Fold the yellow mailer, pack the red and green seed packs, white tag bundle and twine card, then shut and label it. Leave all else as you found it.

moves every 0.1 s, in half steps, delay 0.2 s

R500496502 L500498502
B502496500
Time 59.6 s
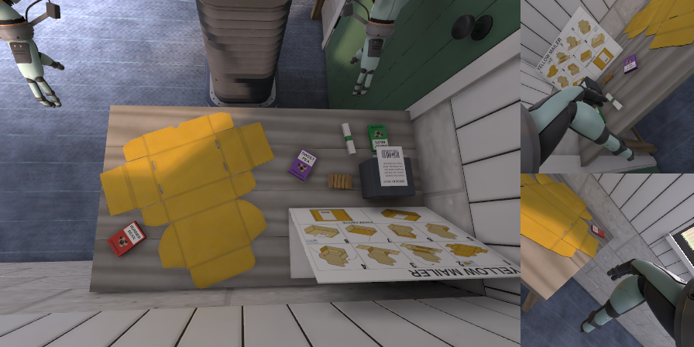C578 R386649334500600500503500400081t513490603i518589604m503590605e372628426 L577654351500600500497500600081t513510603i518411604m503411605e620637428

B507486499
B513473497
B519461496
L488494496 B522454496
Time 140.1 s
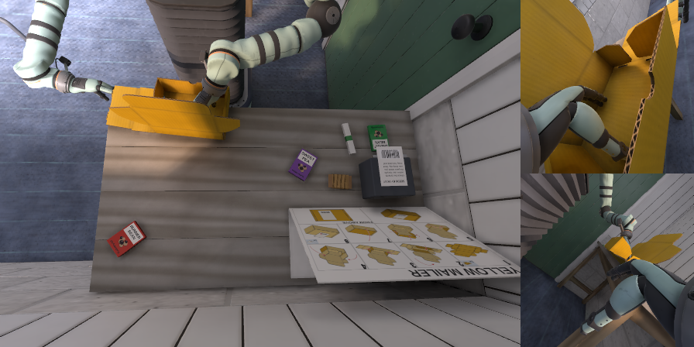C578 R394698352552585491583447484081t513489603i518588605m504590605e364659426 L468682331498600497564503577081t513511602i518411604m504410605e551638382

Lm502500501
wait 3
Lt501493501
hold
Lt501494501
R498488498 Lm502501501
R494474496500498500500m500500499 Lm502501502
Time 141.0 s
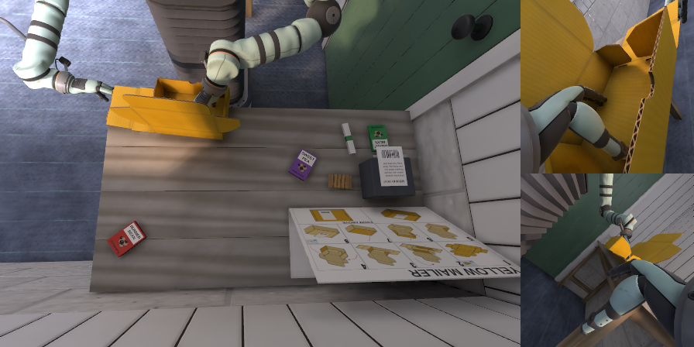C578 R394698352552585491583447484081t513489603i518588605m503589605e364659425 L469682331498600498564503577081t513511602i518411604m504409605e551638382

R496448498500498498500
R502424498500500496500t500503501i500499500m500498499 Lt501495501m501501502
R510428497496500496500m500498500
R518440497492498498500m500498500
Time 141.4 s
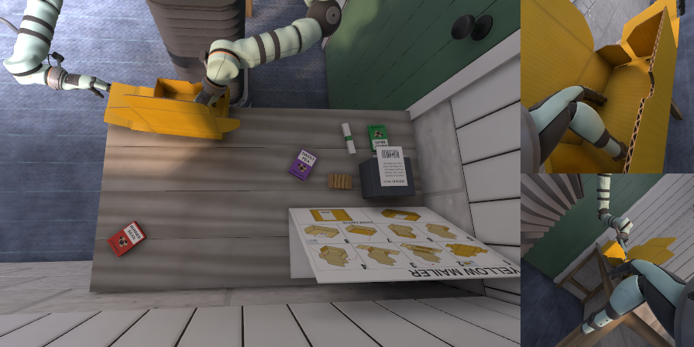C578 R394687351553584491583446485081t513490603i518587605m504588605e360657427 L469682331498600497564504577081t513511602i518411604m504410606e551638382

R520446497492500500500 Lm501502501
R522446495492500500500t500502500i500502499m500498500
R533438488486498503500i500502499m500499500e506502492
R547432477480496507500t500503500m500498500
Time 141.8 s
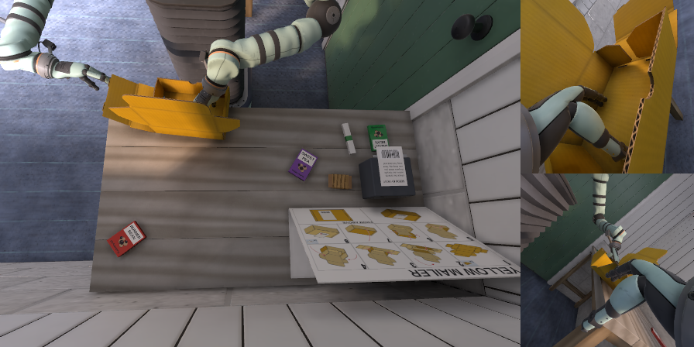C578 R398675351552584486583446489079t513492604i518583606m503585605e358655428 L468682331498600497564504577081t513511602i518411604m503410606e551638382

R561432471479498513500t500504501
R566438466477500517500t500511502i500498500m500496500
R572450464477500519500t501523501i500490501m500492500 Lm502502501
R574462464477500519500t501528500i500486502m500491500e535510450
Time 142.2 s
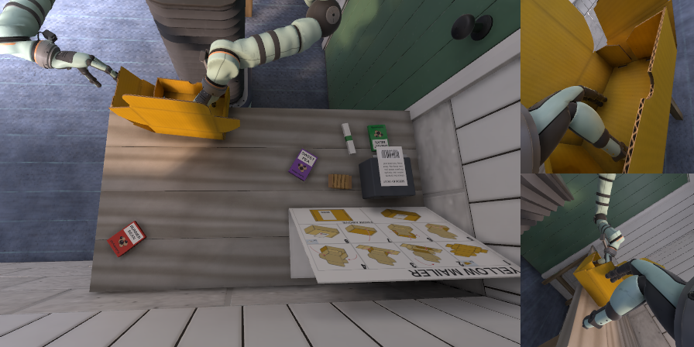C578 R410660344544586472589454498071t513497605i518581607m504582605e360656421 L468682331498600497564504576081t513511602i518411604m503410605e551638382

R574474466475504517500t502531496i500483500m500490500
R570486466475506517500t499486499i500511497m500504500
R560498469477508519500i500516496m500508500
R551510473479510519500t499491500i500499497m499496501e553518487 Lt500495501
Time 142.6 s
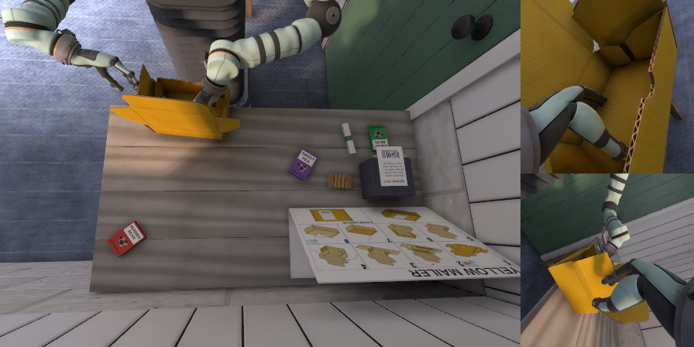C578 R426655336530584456595468503030t514525605i517563609m504572605e369658411 L468682331498600497564504577081t513511602i518411604m504410605e551638382

R545520480485512521500t500503499i500494498m500488500e554520495
R541528486491512521500t500502499i501497497m500493500
R532534490497510516500t500492499i501511498m500505499 Lm501503501
R522540493505508512500t500489500i501516499m500510500
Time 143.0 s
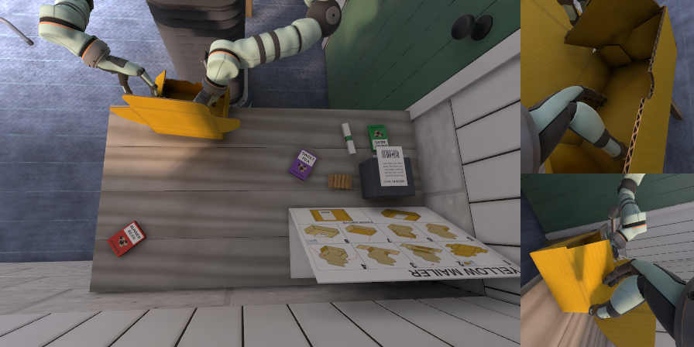C578 R436659331513582444599483498041t513512605i517564605m503567606e380662409 L468682331498600497564503577081t513511602i518411604m504410605e551638382

R514544495517506511500t500492500i501517499
R508546496526502509500t500499500i501509500m500500499e513494477
R502548494530500506500m500498500
R500544494532498504500t500501500i500496501
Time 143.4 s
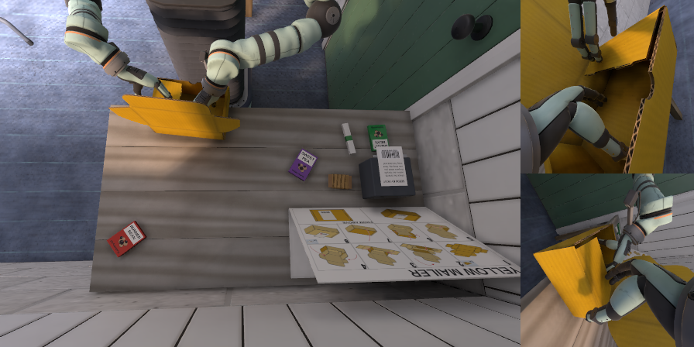C578 R439668330504588453599492493064t513502605i518581604m503576605e384662407 L468682331498600497564503577081t513511602i518411604m503410605e551638382

R502538496528500506500t500504500i500491501m500495500
R504532496521504511500i500496501m500499500
R500518498512502507500m500501500
R496504500t500503500i500501500
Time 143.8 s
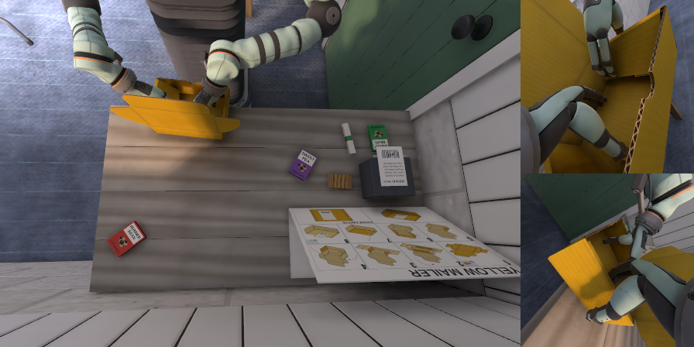C578 R440677330499596472600499491056t513506605i518575605m503573605e385659400 L468682331498600497564503577081t513511602i518411604m503410605e551638382

R492500500t500503500
R492500500t500503500 Lm501504502
R492498500t500503500
R492498500t500504500
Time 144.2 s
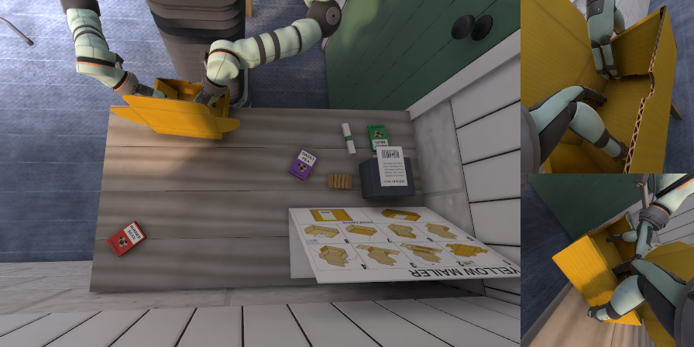C578 R439678330498597474600499491056t513509605i518578605m503576605e384659400 L468682331498600497564503577081t513511602i518411604m504410605e551638382

R494498500
R494496500t500503500m501500500
Rt500503500
R496496498 Lt499494501
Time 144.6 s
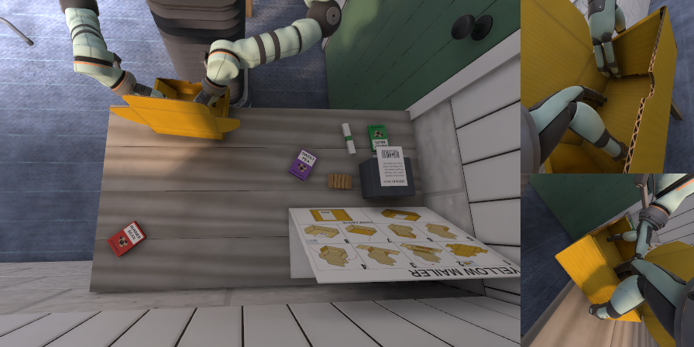C578 R438678330498597474600499491053t513512605i518579605m503577605e383659400 L468682331498600497564504577081t513511602i518411604m504410605e551638382

R494496498t500503500
R494496500t500503500
Rm499500500
R496498500t499503500
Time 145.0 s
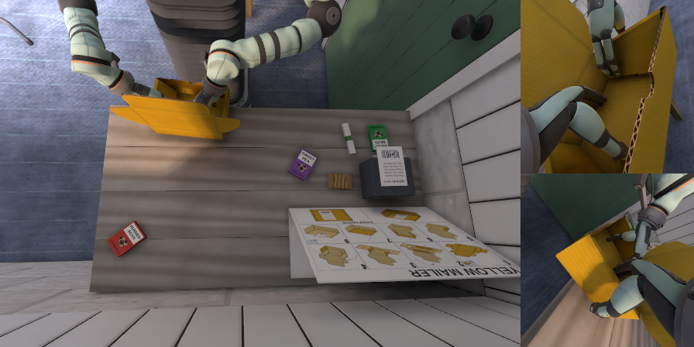C578 R437677330498597474600500491050t513515605i518579605m504577605e382659400 L468682331498600497564504577081t513511602i518411604m504410605e551638382

Lm501505501
R496498498t500503500
Rt500503500
Rt500503500
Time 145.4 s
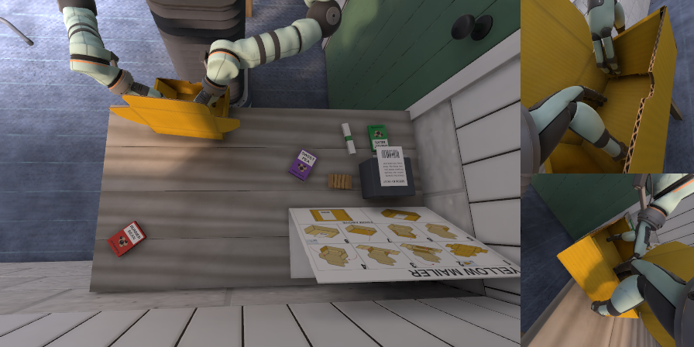C578 R436677330498597474600500491048t513518605i518579605m503578605e382658400 L468682331498600497564503577081t513511602i518411604m504410605e551638382

Rt500503500
Rt500503500 Lm501505502
Rt500504500
hold
R500498500t500503500
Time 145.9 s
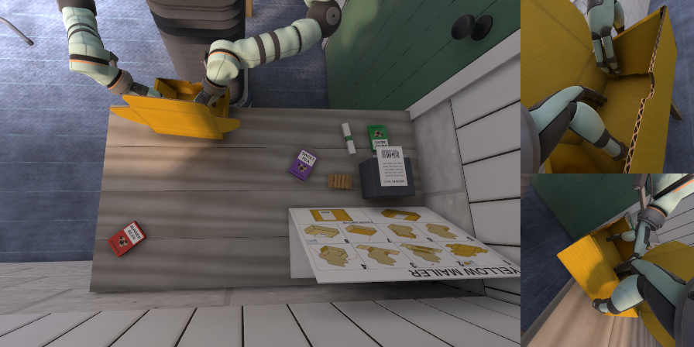C578 R436677330498597474600500492044t513523605i518579605m503578605e382658400 L468682331498600497564503577081t513511602i518411604m503410605e551638382

Rt500503500 Lm501506502
R498496500
Rt500503500
Rt500503500
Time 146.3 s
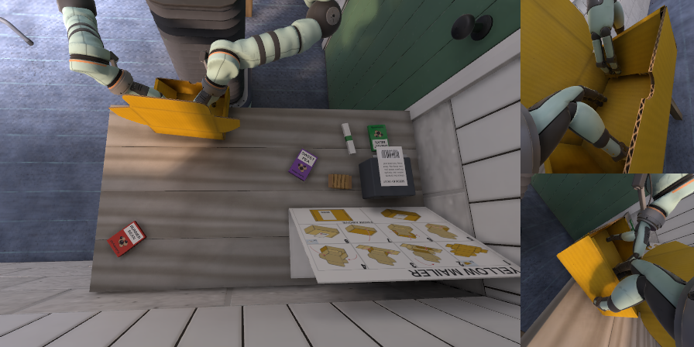C578 R436676330498597474600500491040t513526605i518579605m503578605e382658400 L468682331498600497564503577081t513511602i518411604m503410605e551638382

Rt500504500
Rt500504500
Rt500506498i500492501m500497500
Rt500506497
Rt500508497i499490501m500496500
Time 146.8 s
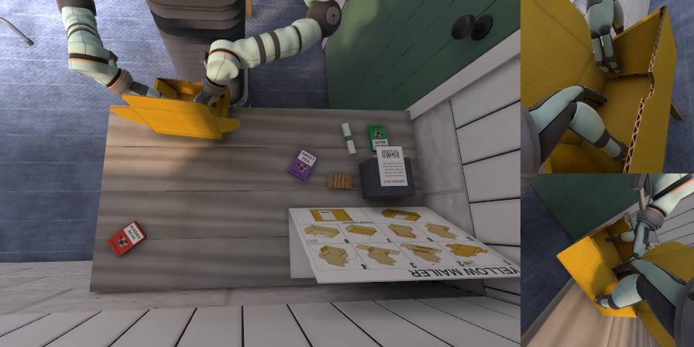C578 R436676330498597474600500491037t513529605i518579605m503578605e382658400 L468682331498600497564503577081t513511602i518411604m503410605e551638382

Rt501509497m500497500 Lm501506502
Rt501510497i499492500
Rt501511497i500493500m500498500
Rt501511496i500493500
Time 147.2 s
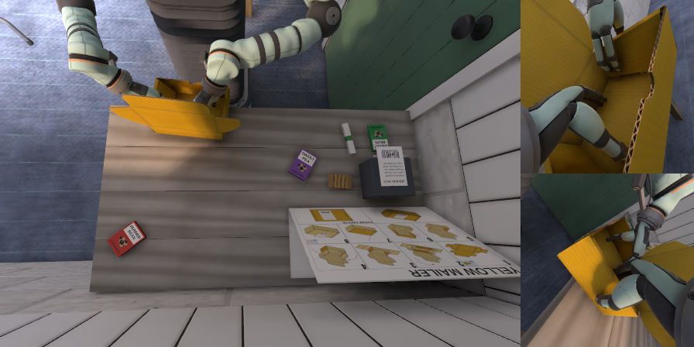C578 R436676330498597474600500491031t513531604i517574606m503574605e382658400 L468682331498600497564504577081t513511602i518411604m503410605e551638382

R502496498t501513496i500492500m500497500 Lm501506502
Rt501514495i500492500
R504494500t501515494i500491499m500497499 Lt499494501
Rt501516493i500491499m500497499
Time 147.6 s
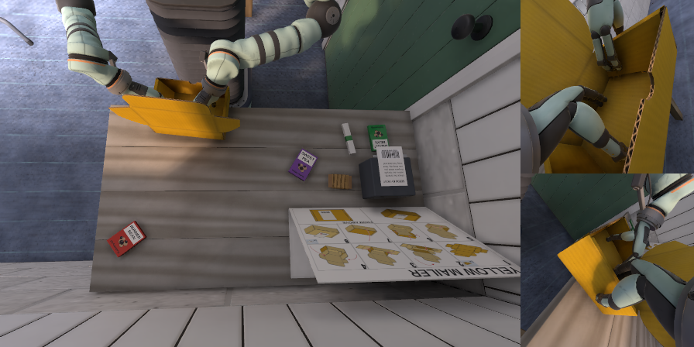C578 R436676330498597474600500491027t513532604i518571606m503571605e382658400 L468682331498600497564504577081t513512602i518411604m503410605e551638382

Rt501518493i500491499m500497499
R504496500500500500500t501520492i500491499m500497500 Lm502506502
Rt502521491m500497500
Rt502522491i499491499m500497500
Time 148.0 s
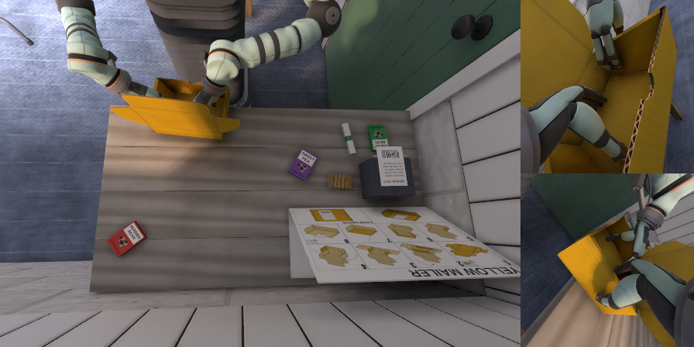C578 R435676330498597474600500491021t513533604i518566605m503568604e382658400 L468682331498600497564504577081t512512602i518411604m503410605e551638382

Rt502522490i499490499m500497500 Lt500494501
hold
Rt502523488i500489498
R506494500t502524488
Rt502525487i500488498m500497499
Rt503526487i500487498
R506492500t503527486
Rt503527485i499486497m500497499 Lm502506501
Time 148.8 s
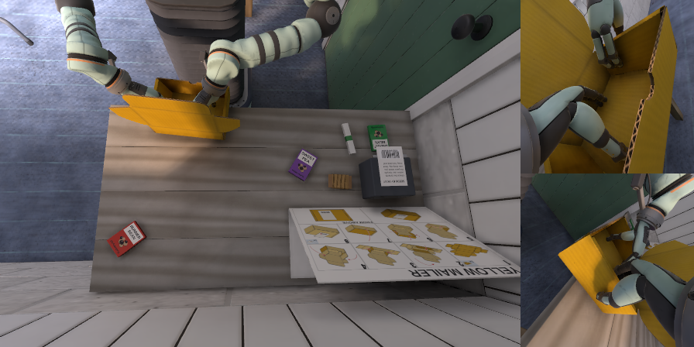C578 R435676330498597474600500491019t513534604i518566605m503565605e381658400 L468682331498600497564504577081t512512602i518411604m503410605e551638382

Rt503528484i499485497m501496499
Rt503529484
Rt503529483i499484497
Rt503530482i499483496m500495499 Lm502506502
Rt503531482
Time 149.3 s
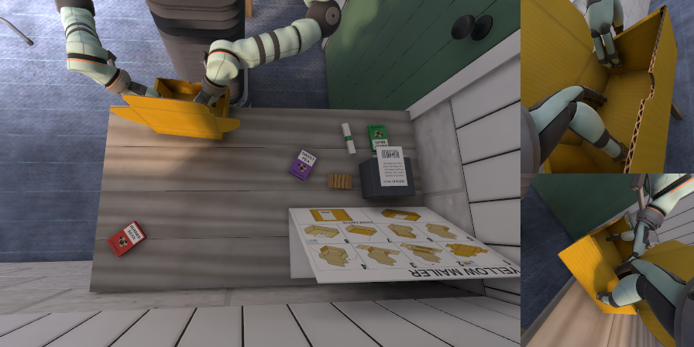C578 R435676330498597475600500491018t514535604i518566605m504565604e381658400 L468682330498600497564503577081t513512602i518411604m503410605e551638382

Rt504532481i500482496m500494499 Lt500493501
R508492500t504532480i500482496
Rt504533479i500481495e510502497
R508490500t504534478
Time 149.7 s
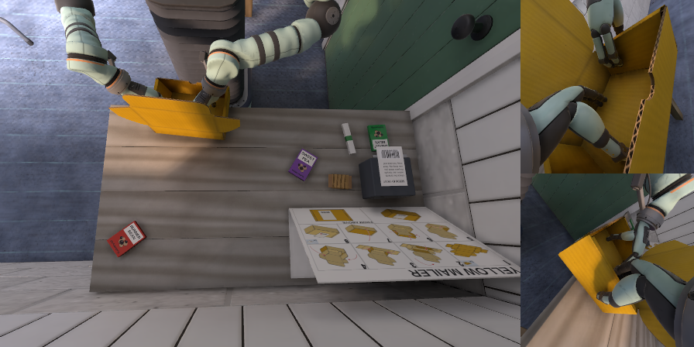C578 R435676330498597475600500491017t514535604i518564605m504564604e381658400 L468682330498600497564504577081t513512602i518411604m503410605e551638382

Ri499481495m500495498
R508488500t504535477
Rt505535476m500496499 Lt500492502
Rt505535476i499483495 Lm503506503
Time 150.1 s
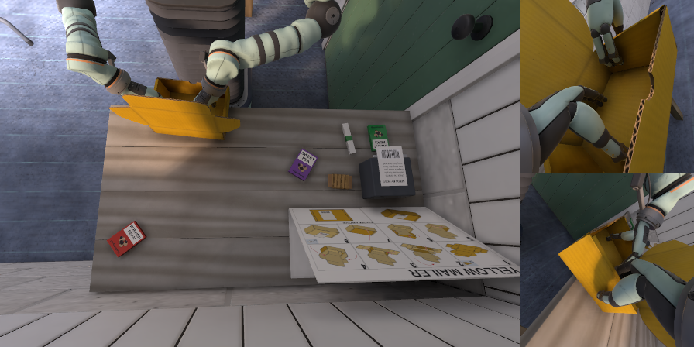C578 R435676330497597475600500491011t513537603i518560604m504561603e382658400 L468682330498600497564504577081t512512602i518411604m503411605e551638382

Rt505537475i499481493m500493499 Lm503505503
Rt505536476i499481493m500493499 Lt502492502
Rt505537476
Rt505537474 Lt503492502m504503502
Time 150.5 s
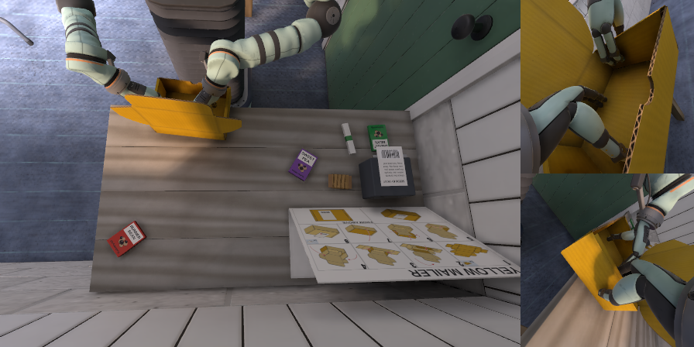C578 R435676330497597475600500491004t514540603i517556604m504557603e382658400 L468682330498600496564505577081t511512602i518411604m503412606e551638382

Rt506538473m500496498
R510490499t506538472
Lt504493502m504503501
Lm504502501
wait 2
Lm505501501
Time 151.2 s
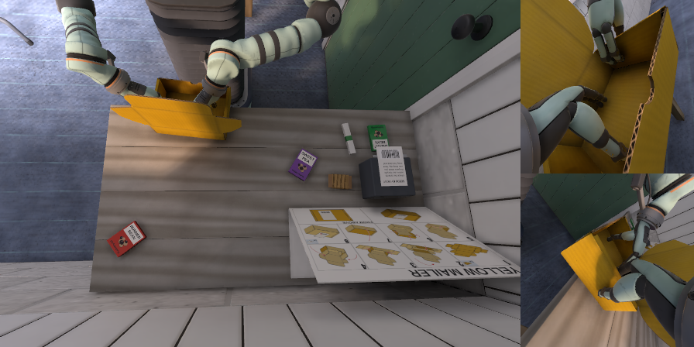C578 R435676330497597475600501491004t514540604i516556604m503557603e382658400 L469682330498600496564504577081t512511602i518411604m503412605e551638382

Lt505493501
hold
Lt505494501m505500501
hold
Lm504501501
hold
Lm503501501
hold
Lt505495501
Lm502501501
Lt506495501
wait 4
Rt505539471m500496499 Lm502500501
Lt507495501
hold
hold
Lm501500502
R510490499498500498500t505537474i501483494m500496499
R510498501486500499500t504533478i502486495m500498499
R508506502474498499500t503530481i501488496m500499499
